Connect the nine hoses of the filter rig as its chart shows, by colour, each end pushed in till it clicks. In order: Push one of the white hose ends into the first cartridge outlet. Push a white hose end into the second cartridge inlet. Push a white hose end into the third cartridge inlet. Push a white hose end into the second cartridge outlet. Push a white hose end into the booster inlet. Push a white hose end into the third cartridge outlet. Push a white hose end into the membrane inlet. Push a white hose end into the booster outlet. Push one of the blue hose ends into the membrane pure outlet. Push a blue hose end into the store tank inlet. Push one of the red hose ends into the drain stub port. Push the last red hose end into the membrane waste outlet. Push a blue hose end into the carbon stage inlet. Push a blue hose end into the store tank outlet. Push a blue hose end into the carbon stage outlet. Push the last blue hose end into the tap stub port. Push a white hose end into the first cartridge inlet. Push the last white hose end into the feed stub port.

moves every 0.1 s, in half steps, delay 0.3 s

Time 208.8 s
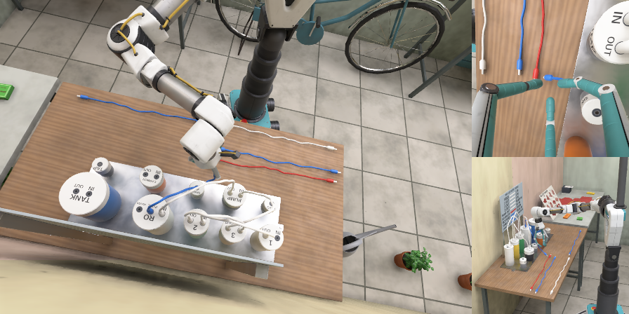C567 R504704325512597519446523419030t500479699i518510699m482511700e444639388

hold
R500504504
hold
hold
hold
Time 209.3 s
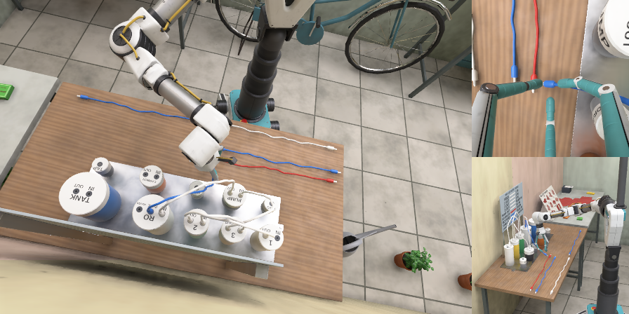C567 R504714327515597520440524423030t500479699i518510699m482511700e444643391

hold
hold
R502498500
hold
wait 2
R505482509500492498500
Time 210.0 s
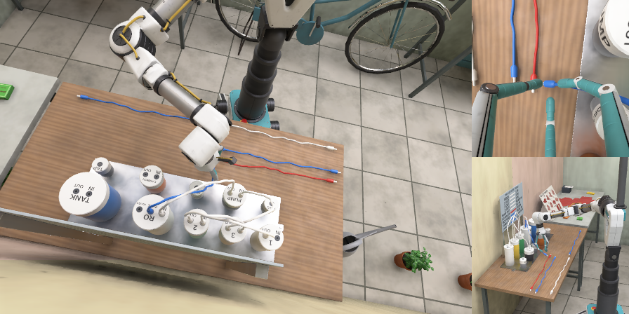C567 R504714327515597519441524423030t500479699i518510699m482511700e444643391

R506468515500482496500
R510462519501470494500
R509466521501462492500
R508470519501456490500
R506470517501454490500
